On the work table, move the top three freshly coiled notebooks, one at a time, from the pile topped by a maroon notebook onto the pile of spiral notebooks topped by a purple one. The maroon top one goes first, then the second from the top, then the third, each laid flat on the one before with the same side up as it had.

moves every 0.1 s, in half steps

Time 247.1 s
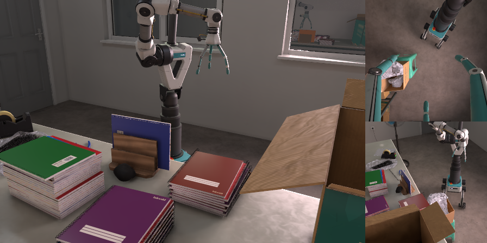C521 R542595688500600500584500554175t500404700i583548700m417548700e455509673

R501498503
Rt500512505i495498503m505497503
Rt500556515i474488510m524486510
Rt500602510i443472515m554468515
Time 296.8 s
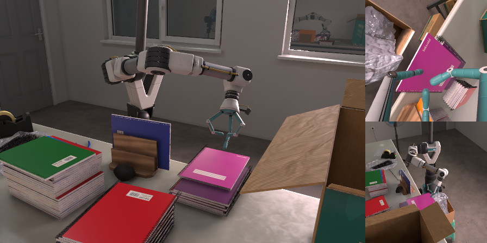C521 R546644547480581445465442427019t500484700i514508646m486507646e478557553

R539538589480504522500
R523564556485502513500
R512584527490502507500
R502586510
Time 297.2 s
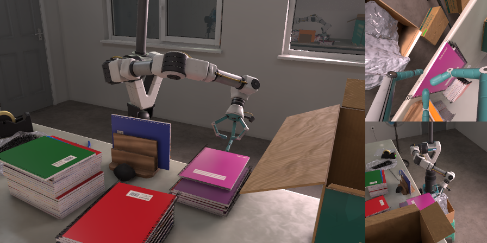C521 R550654556473574439469433432019t500484700i514508646m486507646e493564566

R500574500
R498546499
R498524499
hold
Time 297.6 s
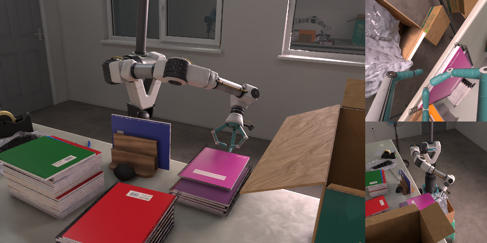C521 R550662555473574439469433433019t500484700i514508646m486507646e495570567

hold
hold
hold
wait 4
R492498483
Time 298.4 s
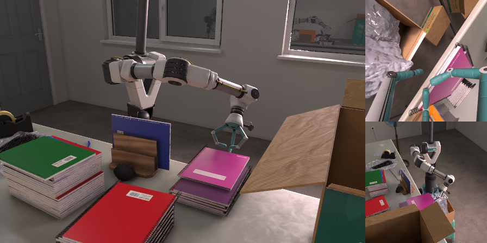C521 R549663555473574439469433432019t500484700i514508646m486507646e495570567

R483498464
R473496442
R470496434501502503500
R471496437
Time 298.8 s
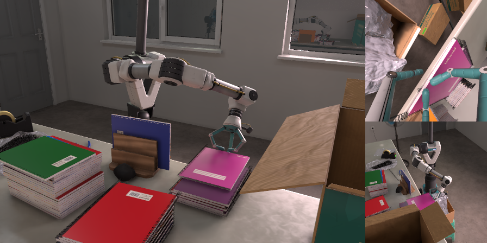C521 R545663546472574439469433432019t500484700i514508646m486507646e491569562

R476498446
R485496465
R490496483
hold
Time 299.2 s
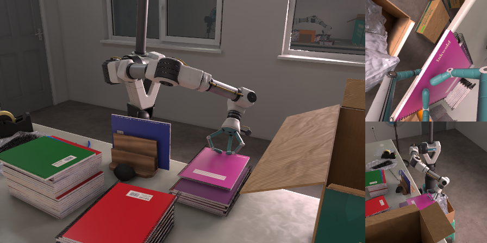C521 R543662540472574439469433432019t500484700i514508646m486507646e488569558

hold
hold
Rt500512498
Rt500519493
Rt500519493
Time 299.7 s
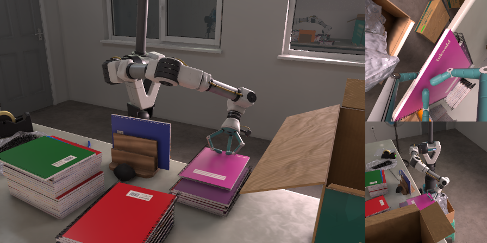C521 R543662540472574439469433432009t500500695i514508646m486507646e487569558

Rt500519491
Rt500518490
Rt500517490
Rt500517489
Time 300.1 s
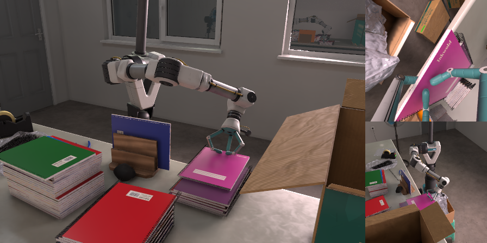C521 R543663540472574439469433432022t500520684i514508646m486508646e487569558

Rt500516488
Rt500516488
Rt500516488
Rt500514489
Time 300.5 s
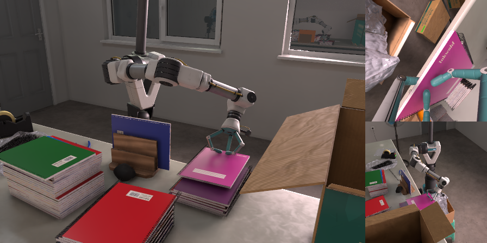C521 R543663540472575440469433432025t500524682i514510645m486510645e487569558

Rt500513490
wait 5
R500494504
hold
hold
R498474499
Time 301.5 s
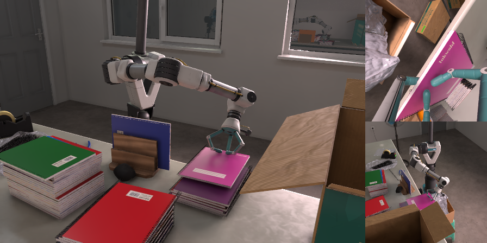C521 R543662540472575440469433432025t500523682i514510644m486510645e487569558

R497452497
R494428493
R494416493
R493412490496500500500
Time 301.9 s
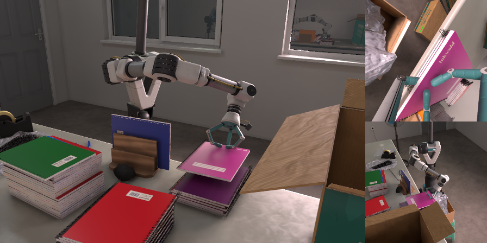C521 R542654539472575440469434432025t500523682i514510644m486510645e485563557

R489412484
R481424470
R470438450
R457462424
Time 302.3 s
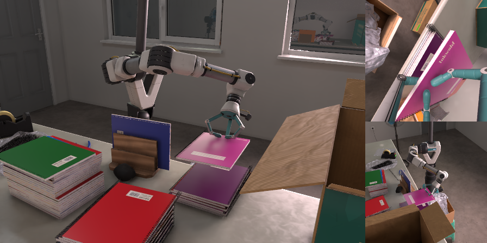C521 R540641534472574439469433433025t500523682i514510644m486510645e479556555

R445478402
R435490389
R431492383497498501500e421492450
R428494381e419494451
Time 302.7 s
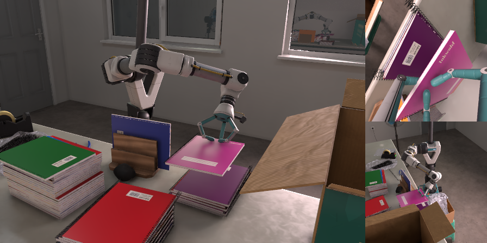C521 R530639517472574439469433433025t500523682i514510644m486510645e468554547

R427494383e421496457
R421496387497498501500
R417496391
R410498397497496501500
